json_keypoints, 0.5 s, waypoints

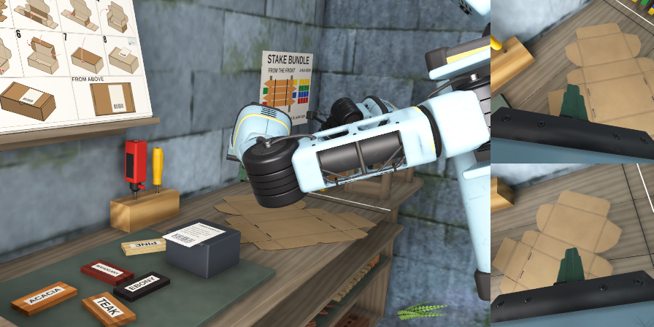R 578 -148 142, 56 11 -82, 10 -99 -6, 0. L 615 89 158, 50 -40 -77, -75 -65 -15, 0. Base. Camera -93 1075 466, 56 -79 -23, -81 -59 6
{"right": {"points": [511.2, -161.1, 241.1, 577.3, -138.3, 143.0, 579.3, -158.2, 141.8]}, "left": {"points": [554.4, 137.4, 249.9, 607.0, 82.8, 156.3, 622.0, 95.7, 159.4]}, "base": [0.0, 0.0, 0.000]}

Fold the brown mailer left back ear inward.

{"right": {"points": [536.1, -142.3, 240.4, 562.4, -142.2, 122.9, 553.3, -160.0, 122.6]}, "left": {"points": [594.3, 83.8, 250.3, 610.6, 62.8, 132.9, 619.8, 80.5, 132.7]}, "base": [0.0, 0.2, 0.000]}
